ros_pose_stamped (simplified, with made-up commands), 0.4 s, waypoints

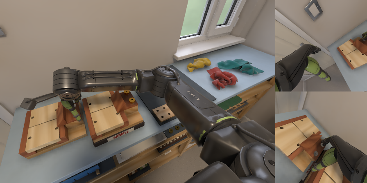R 508 56 102, -4 -1 -100, 97 25 -4, 93, tips 16 -9 124, 22 103 125, 6 94 126, -10 40 66, -21 39 60. L 479 331 317, 0 -1 -100, -100 0 0, 96, tips 15 12 123, 21 -106 124, 4 -106 125, -13 -107 122, -28 -104 102. Base. Camera 96 -35 518, 65 -33 -69, -45 -89 0
right_pose: {position: {x: 0.5079, y: 0.0563, z: 0.1021}, orientation: {x: -0.612, y: -0.791, z: 0.015, w: 0.013}}
right_gripper: {position: 0.0930}
right_thumb: {thumb_x: 0.0160, thumb_y: -0.0094, thumb_z: 0.1239}
right_index: {index_x: 0.0218, index_y: 0.1026, index_z: 0.1253}
right_middle: {middle_x: 0.0059, middle_y: 0.0945, middle_z: 0.1258}
right_ring: {ring_x: -0.0099, ring_y: 0.0403, ring_z: 0.0663}
right_little: {little_x: -0.0213, little_y: 0.0389, little_z: 0.0596}
left_pose: {position: {x: 0.4793, y: 0.3309, z: 0.3174}, orientation: {x: 0.706, y: -0.708, z: 0.001, w: 0.003}}
left_gripper: {position: 0.0960}
left_thumb: {thumb_x: 0.0153, thumb_y: 0.0121, thumb_z: 0.1230}
left_index: {index_x: 0.0211, index_y: -0.1057, index_z: 0.1242}
left_middle: {middle_x: 0.0040, middle_y: -0.1062, middle_z: 0.1253}
left_ring: {ring_x: -0.0125, ring_y: -0.1069, ring_z: 0.1215}
left_little: {little_x: -0.0281, little_y: -0.1044, little_z: 0.1022}
base: {forward: 0.0000, left: 0.0000, turn_left: 0.000}

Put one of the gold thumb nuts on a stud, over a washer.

right_pose: {position: {x: 0.5080, y: 0.0533, z: 0.1099}, orientation: {x: -0.612, y: -0.790, z: 0.015, w: 0.013}}
right_gripper: {position: 0.0873}
right_thumb: {thumb_x: 0.0153, thumb_y: -0.0006, thumb_z: 0.1242}
right_index: {index_x: 0.0235, index_y: 0.0920, index_z: 0.1252}
right_middle: {middle_x: 0.0060, middle_y: 0.0935, middle_z: 0.1257}
right_ring: {ring_x: -0.0099, ring_y: 0.0402, ring_z: 0.0655}
right_little: {little_x: -0.0206, little_y: 0.0389, little_z: 0.0596}
left_pose: {position: {x: 0.4794, y: 0.3309, z: 0.3173}, orientation: {x: 0.706, y: -0.708, z: 0.001, w: 0.003}}
left_thumb: {thumb_x: 0.0149, thumb_y: 0.0115, thumb_z: 0.1231}
